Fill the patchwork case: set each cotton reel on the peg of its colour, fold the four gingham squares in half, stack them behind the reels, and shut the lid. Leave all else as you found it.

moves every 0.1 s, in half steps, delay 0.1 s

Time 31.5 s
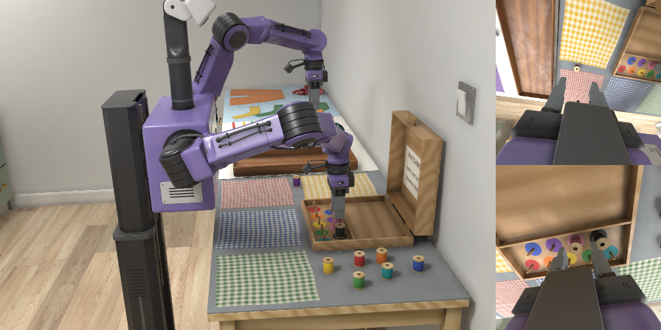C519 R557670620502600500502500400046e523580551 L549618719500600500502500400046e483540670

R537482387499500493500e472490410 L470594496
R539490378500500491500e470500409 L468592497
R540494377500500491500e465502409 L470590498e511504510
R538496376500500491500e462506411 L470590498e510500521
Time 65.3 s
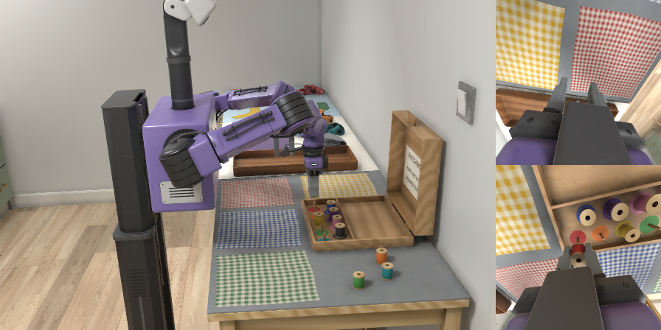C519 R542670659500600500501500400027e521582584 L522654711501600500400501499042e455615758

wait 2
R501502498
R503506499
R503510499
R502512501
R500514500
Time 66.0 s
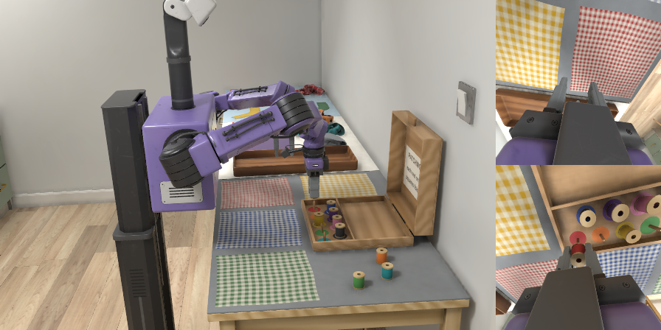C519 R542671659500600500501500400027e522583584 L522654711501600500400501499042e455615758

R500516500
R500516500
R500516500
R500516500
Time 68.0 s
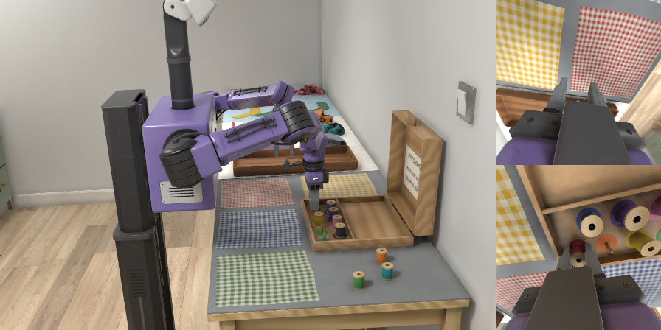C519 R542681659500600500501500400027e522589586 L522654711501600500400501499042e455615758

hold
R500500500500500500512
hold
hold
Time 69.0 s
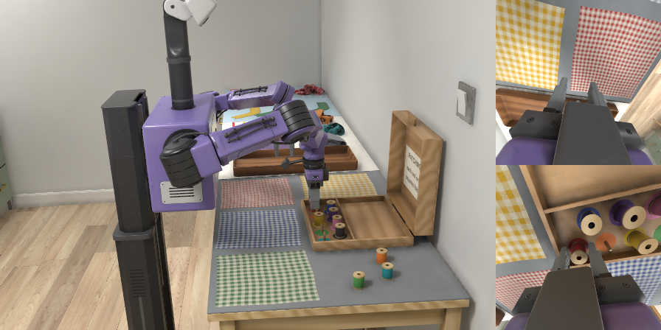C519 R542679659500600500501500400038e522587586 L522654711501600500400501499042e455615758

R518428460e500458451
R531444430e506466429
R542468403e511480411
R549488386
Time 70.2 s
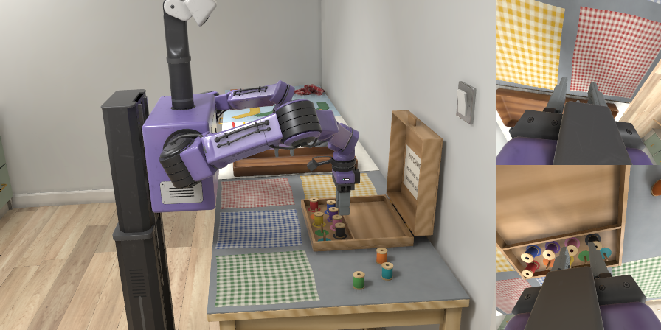C519 R560668618500600500501500400038e522580550 L522654711501600500400501499042e455616758

R551502376
R554502375
R553502377
R552502378e479520440
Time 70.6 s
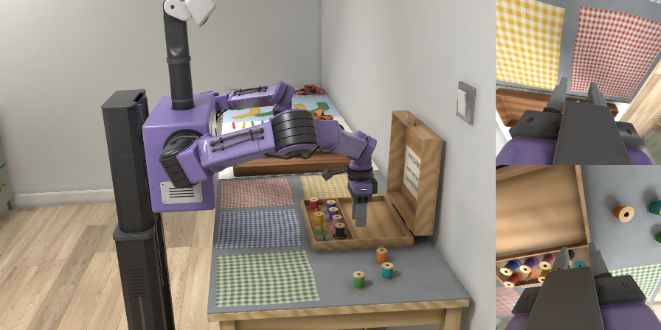C519 R570668596500600500501500400038e519582536 L522654711501600500400501499042e455616758

R548506387e481524448
R539524405
R529544429
R516562459
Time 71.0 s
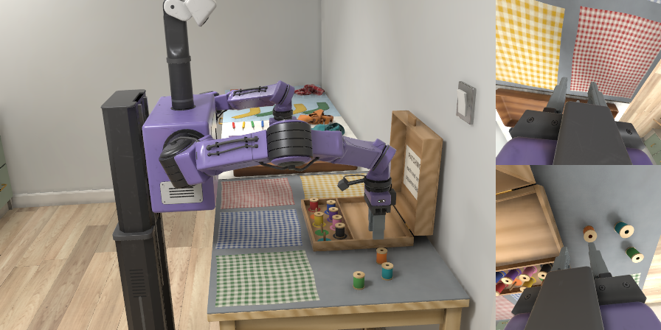C519 R576669581500600500501500400038e516585530 L522654711501600500400501499042e455616758

R508566479
R504562493
R501552498
R500540500
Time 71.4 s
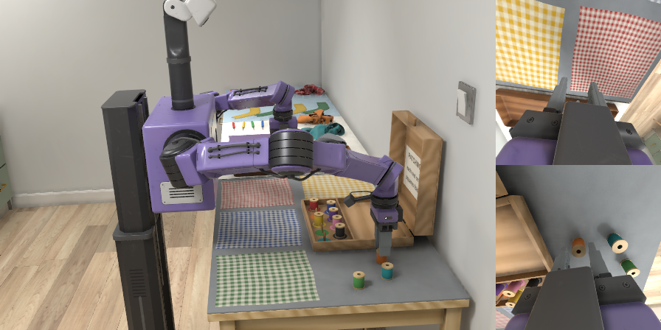C519 R578678576500600500501500400038e517590529 L522654711501600500400501499042e455616758

R500528500e504520500
R500516500
R500508500
hold
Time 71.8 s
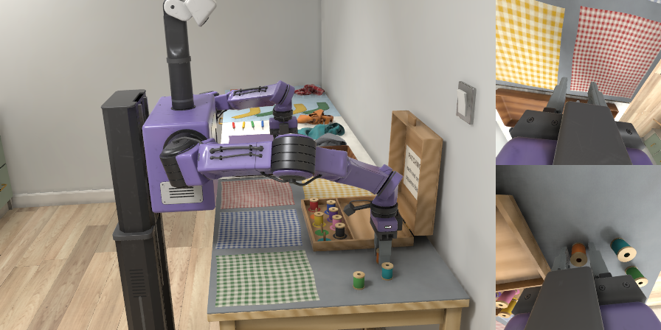C519 R578684576500600500501500400038e518593530 L522654711501600500400501499042e455615758

hold
hold
R500500500500500500485
hold
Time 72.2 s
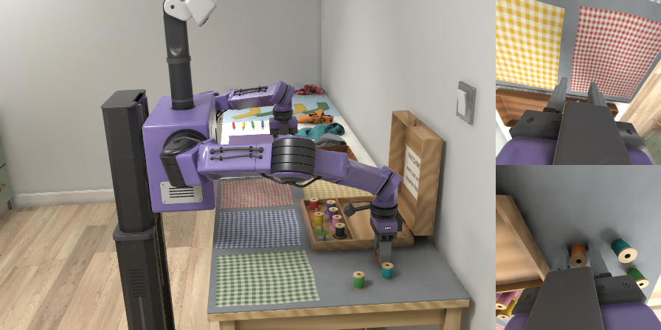C519 R578684576500600500501500400027e518593529 L522654711501600500400501499042e455615758

hold
hold
R500500500500500500494
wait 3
R500490500
R500478500
R500458500
R500440500
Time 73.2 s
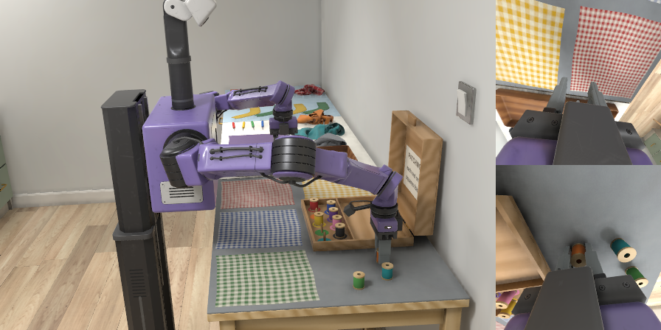C519 R578683576500600500501500400027e518592529 L522654711501600500400501499042e455615758

R499418502
R495404511e484458492
R479416537
R463438569
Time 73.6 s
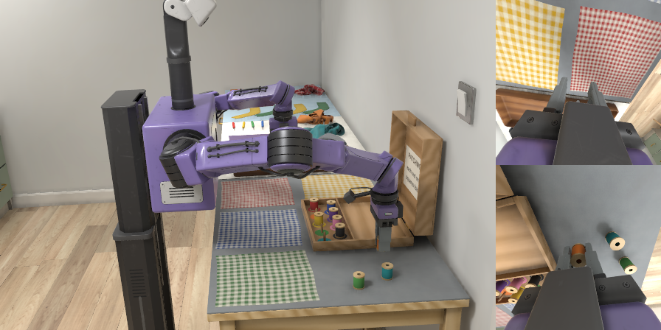C519 R578670577500600500501500400027e516585528 L522654711501600500400501499042e455615758

R449466597
R443484613e514472547
R438494619e519482552
R438498619e519482556
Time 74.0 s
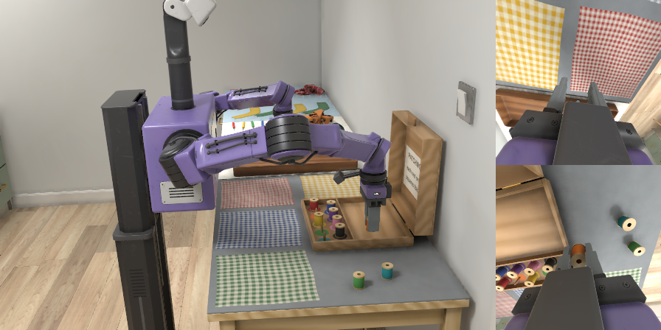C519 R572665588500600500501500400027e517581532 L522654711501600500400501499042e455615758

R435500620e520484564
R437500621
R437500621502500501500
R437500621
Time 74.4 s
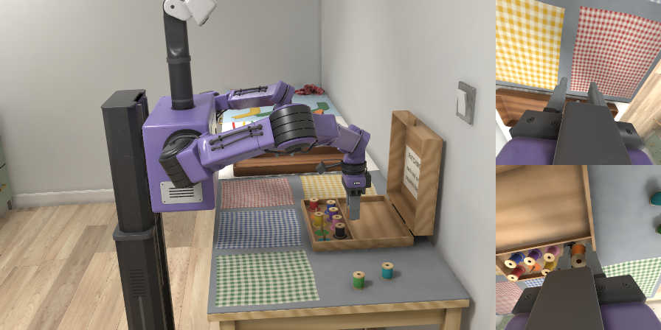C519 R563664606500600500501500400027e520578542 L522654711501600500400501499042e455615758

R437498621e512488582
R438498619e511494586
R441498613e508498582
R445500605
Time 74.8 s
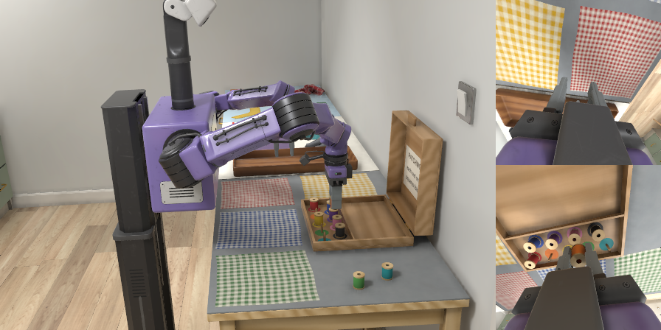C519 R552664627500600500501500400027e522576558 L522654711501600500400501499042e455615758

R451502592
R459506578
R469516558
R479526537
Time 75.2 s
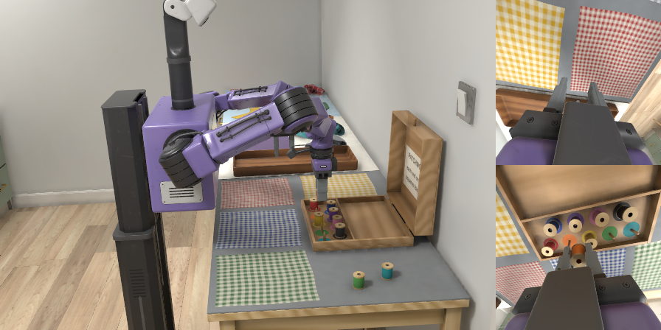C519 R544665641500600500501500400027e522576569 L522654711501600500400501499042e455615758

R488528519
R496526509e506518510
hold
hold
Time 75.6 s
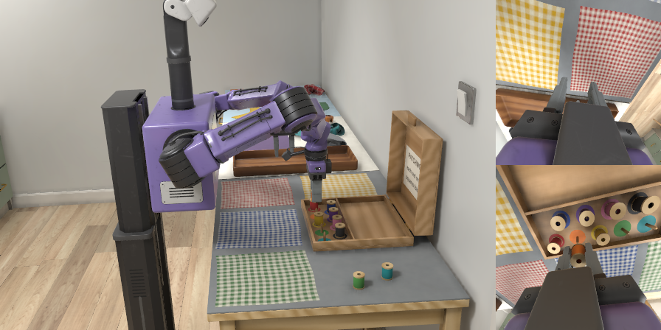C519 R542668645500600500501500400027e522577572 L522654711501600500400501499042e455615758

R500502500
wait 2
R501502498
R501504498
R503508499
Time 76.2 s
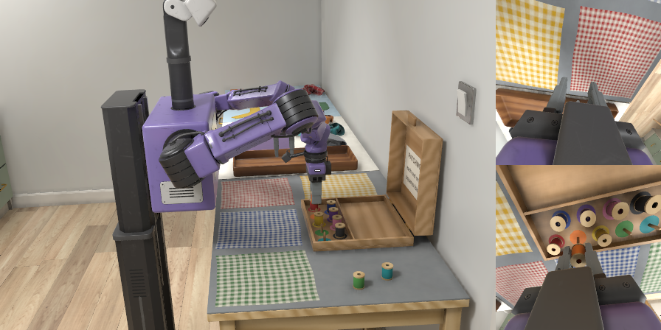C519 R542670645500600500501500400027e523578572 L522654711501600500400501499042e455615758

R503512499
R502514501
R502516501
R502516501
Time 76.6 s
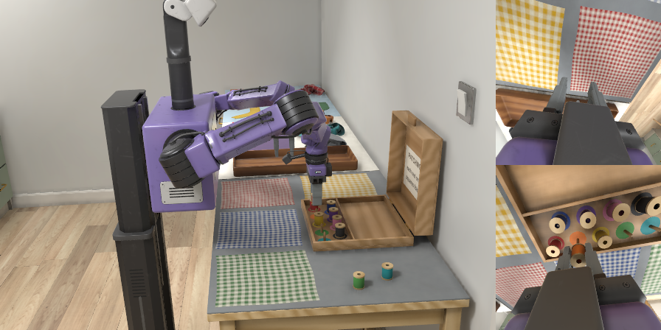C519 R543671645500600500501500400027e523579572 L522654711501600500400501499042e455615758

R502516501
R500516500
R500516500
R498516499
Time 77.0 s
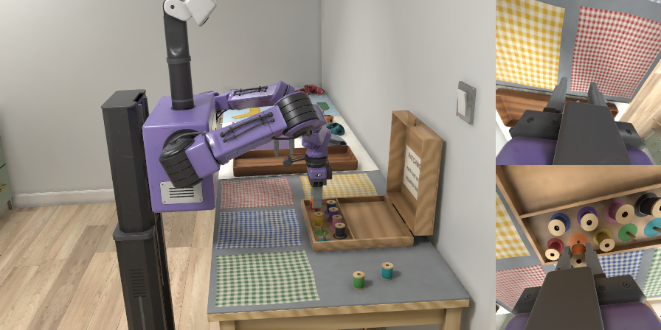C519 R543674645500600500501500400027e523581573 L522654711501600500400501499042e455615758

R500516500
R500516500
R500516500
R500516500
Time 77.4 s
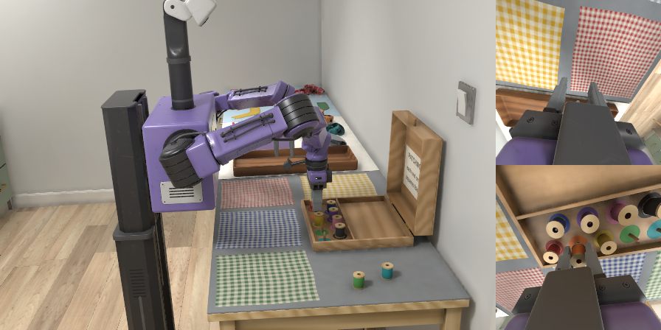C519 R543676645500600500501500400027e524582574 L522654711501600500400501499042e455615758

R500516500
R501516498e504512500
R501516498e504514500
R501516498
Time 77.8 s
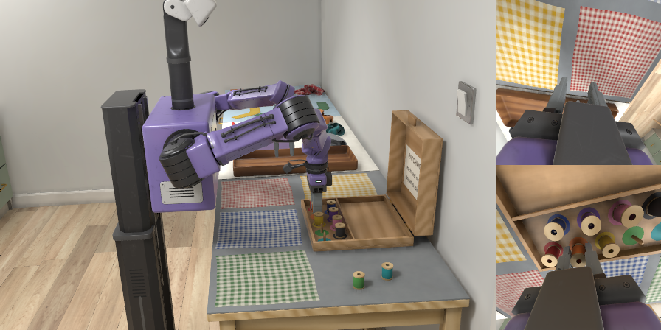C519 R543679645500600500501500400027e524583574 L522654711501600500400501499042e455615758

R500514500
R500512500
R500510500
hold
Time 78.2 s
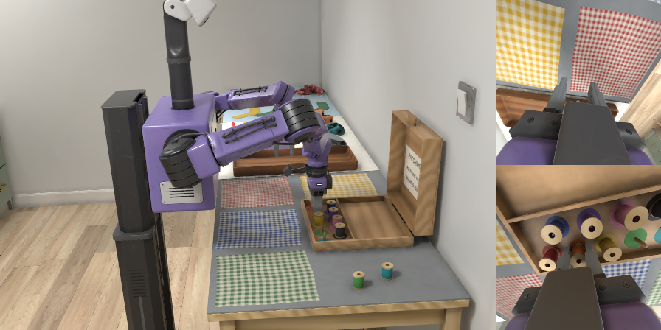C519 R543681645500600500501500400027e524585574 L522654711501600500400501499042e455615758

hold
hold
R500502500500500500515
hold
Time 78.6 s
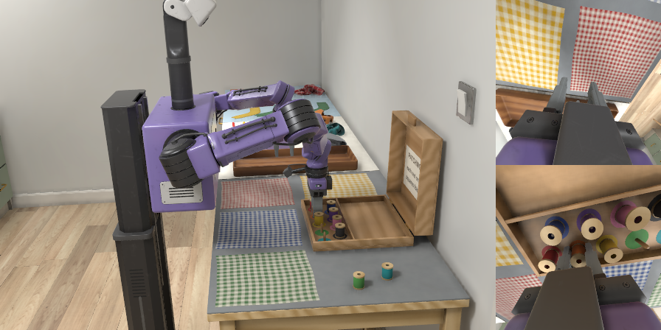C519 R543682645500600500501500400027e524585574 L522654711501600500400501499042e455615758

hold
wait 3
R498490499
R498478499
R498460499
